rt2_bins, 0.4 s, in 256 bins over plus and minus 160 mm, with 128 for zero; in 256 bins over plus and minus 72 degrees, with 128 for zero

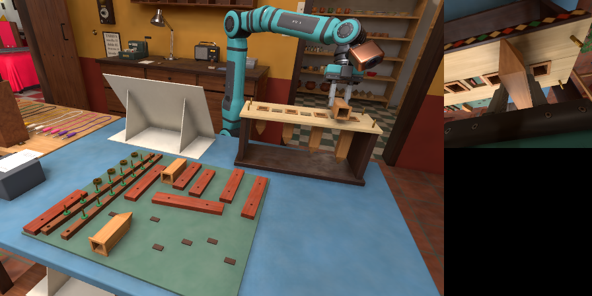R 563 316 1020, 42 -9 -90, 20 98 0, 33. Base. Camera 1351 -55 1248, -88 -1 -47, -3 100 4

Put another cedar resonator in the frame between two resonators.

0 127 127 125 128 128 128 191 128 128 128
